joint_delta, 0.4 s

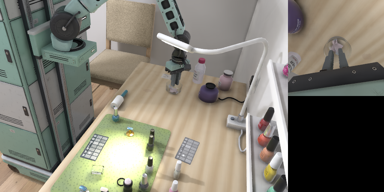R joints -26 47 -11 105 17 29 41, 691 34 51, 0 0 -100, -60 -80 0, 16. Torso joints 652. Camera 837 -954 674, -24 77 -59, 94 33 5

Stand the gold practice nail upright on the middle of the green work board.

R494477492502494522505500
